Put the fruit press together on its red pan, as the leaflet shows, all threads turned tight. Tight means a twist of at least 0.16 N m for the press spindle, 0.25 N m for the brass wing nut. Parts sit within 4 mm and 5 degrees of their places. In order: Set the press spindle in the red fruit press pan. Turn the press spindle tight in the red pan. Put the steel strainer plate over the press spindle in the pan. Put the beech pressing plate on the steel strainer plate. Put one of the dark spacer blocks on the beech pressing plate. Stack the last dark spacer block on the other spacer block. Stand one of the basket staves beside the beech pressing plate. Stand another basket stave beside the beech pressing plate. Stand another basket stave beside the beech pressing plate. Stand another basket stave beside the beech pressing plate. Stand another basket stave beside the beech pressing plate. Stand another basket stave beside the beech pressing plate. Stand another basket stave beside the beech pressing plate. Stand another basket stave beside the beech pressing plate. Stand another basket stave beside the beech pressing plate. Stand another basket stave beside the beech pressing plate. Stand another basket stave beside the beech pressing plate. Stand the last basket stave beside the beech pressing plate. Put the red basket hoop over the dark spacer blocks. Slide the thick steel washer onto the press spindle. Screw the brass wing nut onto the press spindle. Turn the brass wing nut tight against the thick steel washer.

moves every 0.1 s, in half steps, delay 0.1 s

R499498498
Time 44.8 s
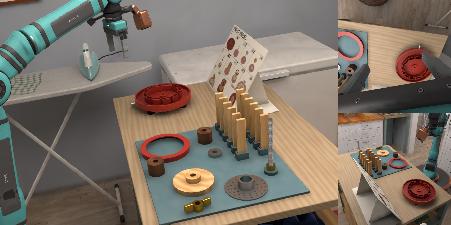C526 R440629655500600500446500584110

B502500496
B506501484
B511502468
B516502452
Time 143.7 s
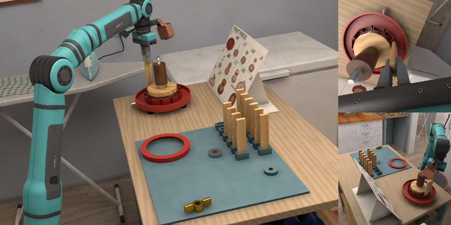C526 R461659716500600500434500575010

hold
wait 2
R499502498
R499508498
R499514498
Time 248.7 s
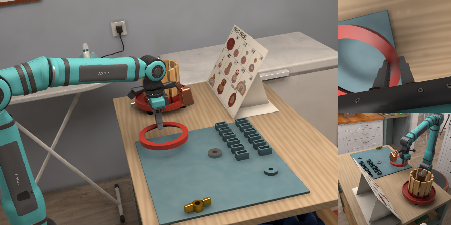C526 R472692621501600500478500597020

R496396628
R495398631
R495400631
R495400631
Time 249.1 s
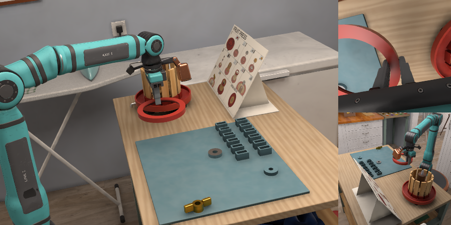C526 R471674642501600500478500597020

R495402631
R495404632
R495406632
R495412637
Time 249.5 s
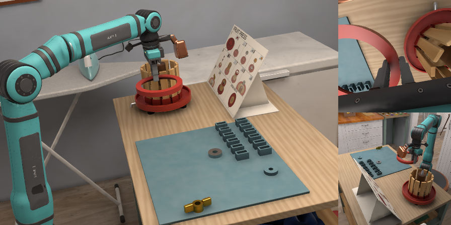C526 R471658664501600500478500597020

R494418639
R494434644
R494454648
R494490648
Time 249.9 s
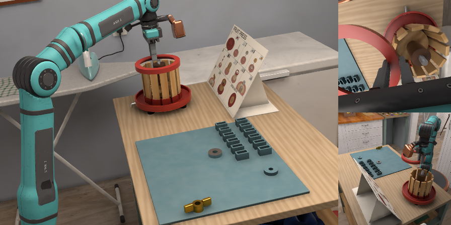C526 R470645686501600500478500597020

R495524646
R495552631
R496566608
R497564575
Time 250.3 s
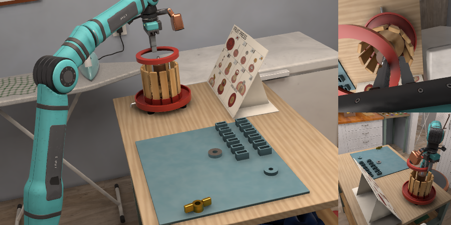C526 R470647710501600500478500597020

R497552545
R497532519
hold
R497502499
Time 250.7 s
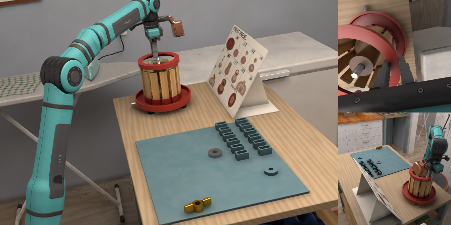C526 R470656721500600501477500597020

hold
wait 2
R498496496498500501500
R498494496
hold
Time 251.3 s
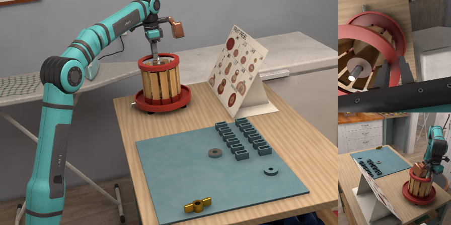C526 R469657721500600501478500597020

R498494496497500499500
hold
hold
hold
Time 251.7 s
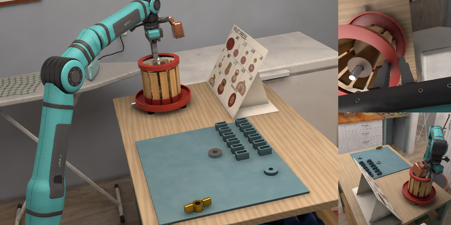C526 R469657721500600500478500597020

R498498496
R498502496
R499506498
R499508498
R499508498
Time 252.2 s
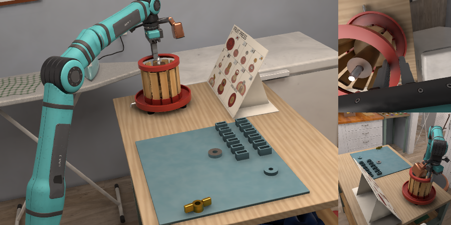C526 R469658721500600500478500597020

R498508496
R498508496
R498510496
R498510496
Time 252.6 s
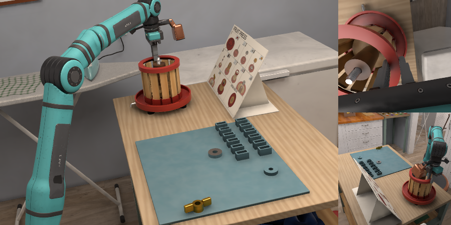C526 R470660721500600500478500597020

R498510496
hold
R497502499
hold
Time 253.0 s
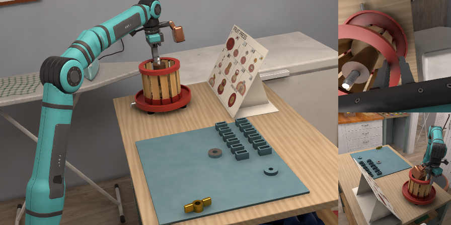C526 R470662721500600500478500597020

hold
R498496496
hold
hold
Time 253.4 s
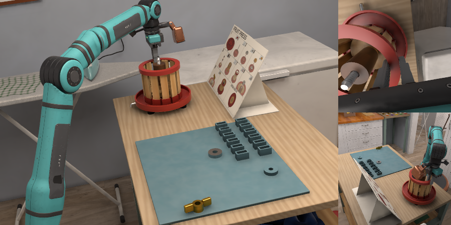C526 R470663721500600500478500597020

hold
R499496498500500500511
hold
hold
hold
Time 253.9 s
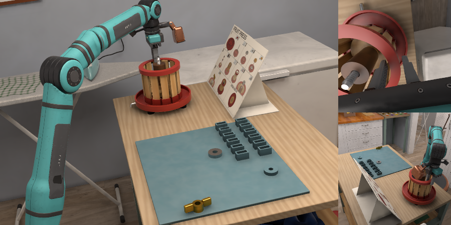C526 R470663721500600500478500597031

R497488497
R497472497
R501446491
R505424481
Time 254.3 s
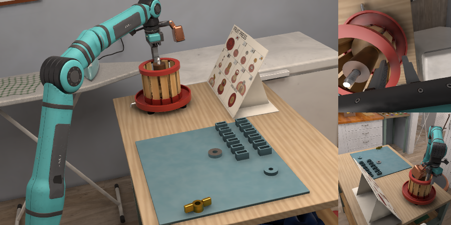C526 R470661721500600500478500597031

R515412453500500500503
R526414417
R538428384500498500503
R545450361
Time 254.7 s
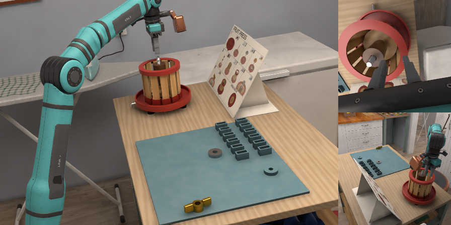C526 R473648713500600500478500597037

R549478349
R550504346500498500500
R550526346500498500505
R551542348
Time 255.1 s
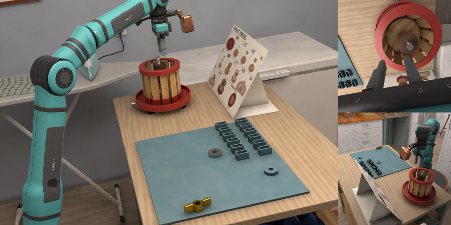C526 R480644693500600500477500597037

R550552351499498498503
R550556353499498498500
R548558353499498498503
R548560353
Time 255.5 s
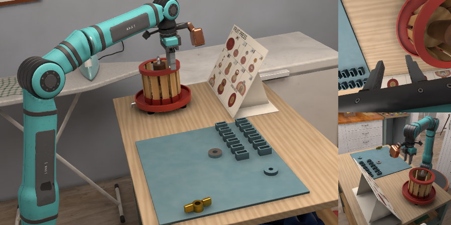C526 R489653666500600500475500597048

R548562353499498498500
R548562353
R548562353499498498505
R548560353500498500500
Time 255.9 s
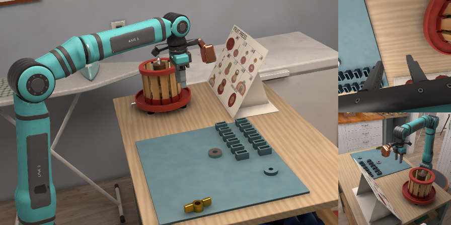C526 R497664643500600500474500597053

R548560353500498500503
R550560353
R548562353499498498500
R548560353
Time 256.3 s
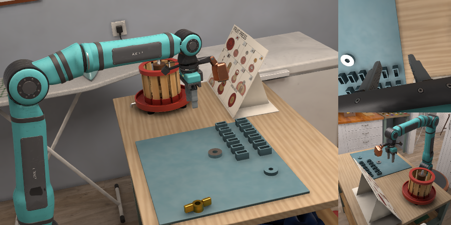C526 R505674620500600501474499596056

R549564355497496499505
R549566355
R548568362497498499503
R542566374499498498500
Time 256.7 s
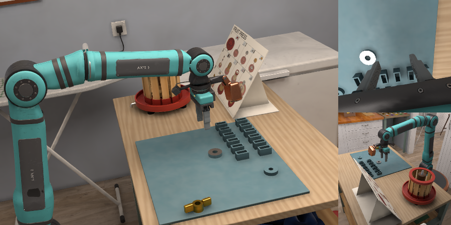C526 R513685597500600500472500596064

R533560399
R524552429
R515538459
R507522480
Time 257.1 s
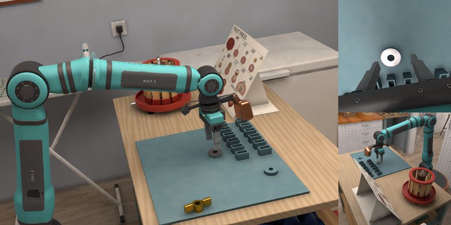C526 R519695581500600501471500596064

hold
hold
hold
hold
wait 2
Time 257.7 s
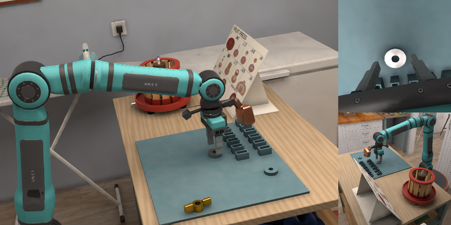C526 R520697579501600500471500596064

R499498503
hold
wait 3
R497508499500500500497
R497518499
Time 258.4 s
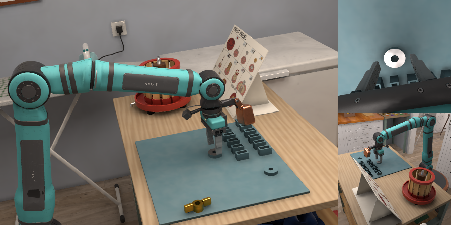C526 R520697580501600500471500596064

R497528499
R498528501
R497520499
R498510501500500500460
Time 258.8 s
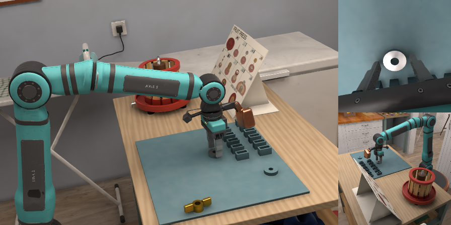C526 R520701580501600500471500596061

R497502499500500500460
R498498501500500500490
R498498501500500500490
R498496501500500500490
R494482507
R491464519
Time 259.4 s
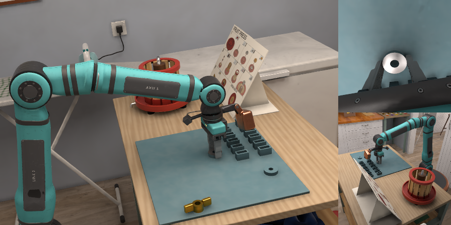C526 R519702580500600500471500596047

R478444551
R466432584500498500500
R455426615500496500500
R449424635
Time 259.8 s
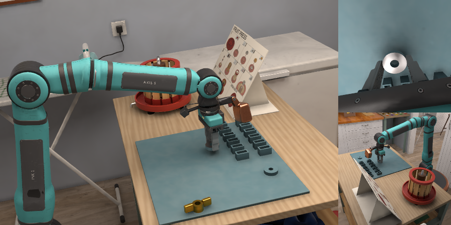C526 R517695586500600500471500596047

R444424645500496500500
R442424649
R442426649503496501500
R442426649503496501500
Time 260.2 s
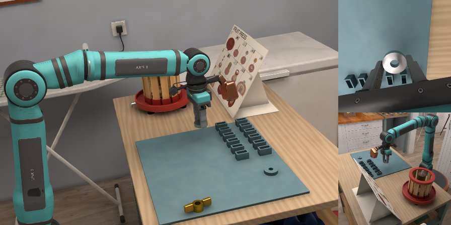C526 R509684608501600499469501595047

R442428649503496501500
R442426649501496502500
R442426651
R442426649501496502500
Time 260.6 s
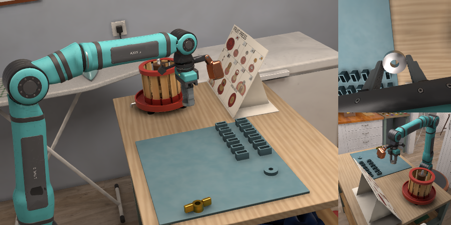C526 R500672632501600500467501594047

R442426649
R443426648502496499500
R443426648502496499500
R442426649
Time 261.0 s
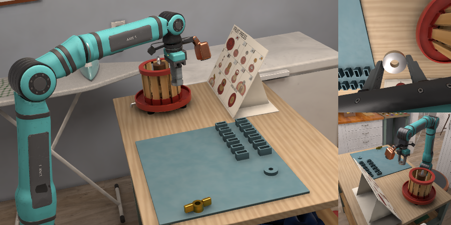C526 R491661656500600499465501594047

R442430651501496502500
R442436651501496502500
R444448645
R448462633503496501500
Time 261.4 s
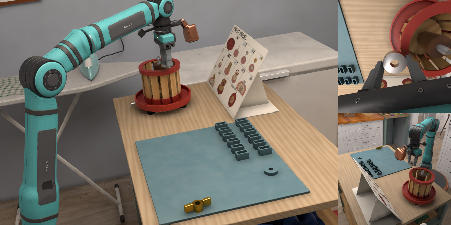C526 R482650680500600499463501593047

R456480606
R469494574
R480500541
R492500517500500500500
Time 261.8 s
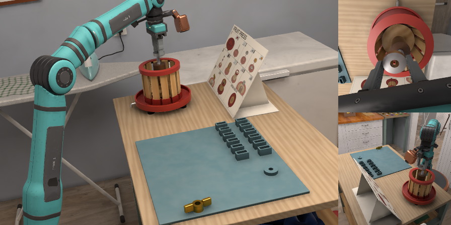C526 R475646699500600500461500592047

R495498504
hold
hold
hold
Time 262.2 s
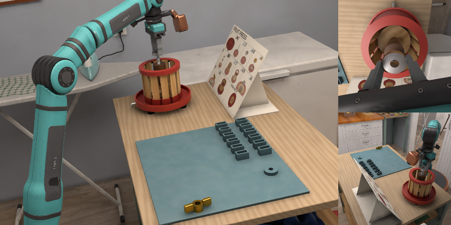C526 R474646702500600500461500592047

hold
hold
R498496496
R498496494
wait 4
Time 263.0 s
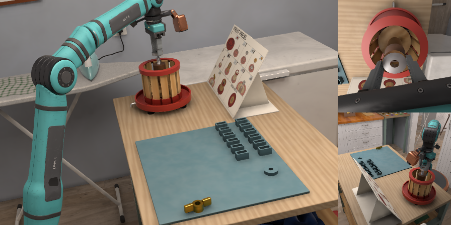C526 R474646701500600500461500592047

R499504498
R499512498
R499520498
R499524498
R499532498
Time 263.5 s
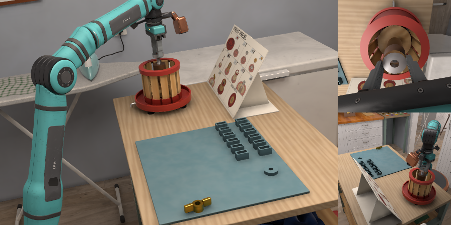C526 R474649701500600500461500592047

R497538499
R497538497
R497530497
hold
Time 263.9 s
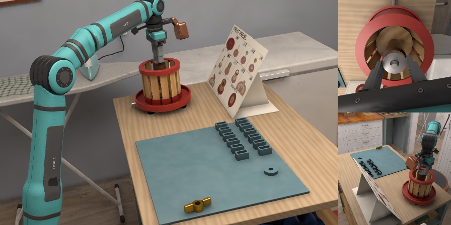C526 R474655701500600500461500592047

hold
hold
hold
R499498498500500500513
hold
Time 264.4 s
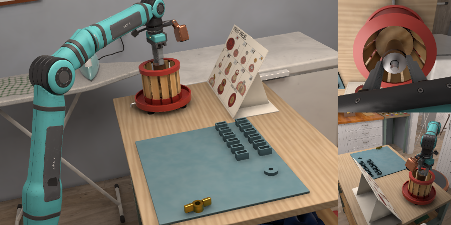C526 R474657701500600500461500592047

hold
hold
R497494497
R497478497
R498458496
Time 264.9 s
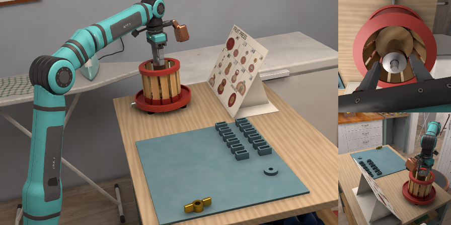C526 R474657701500600500461500592060

R500438489
R502428475
R505440441
R508458407
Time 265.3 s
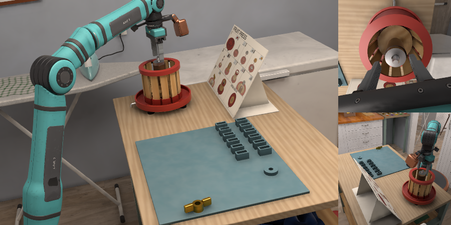C526 R474650700500600500461500592060

R513486373
R517506351500500500497
R519522340
R520532337
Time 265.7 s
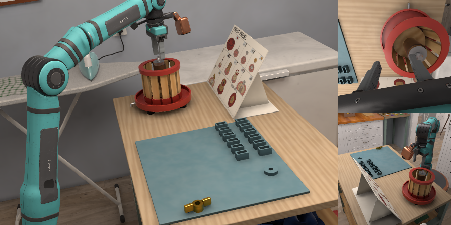C526 R476646683500600500461500592057

R519536335
R520538337499502498500
R519538335
R519538335499502498497
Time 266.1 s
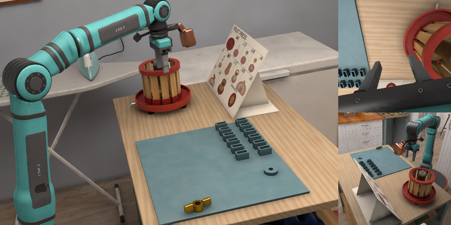C526 R480651658500600500461500592057

R519538335500500500497
R520538337
R520538337
R520538337
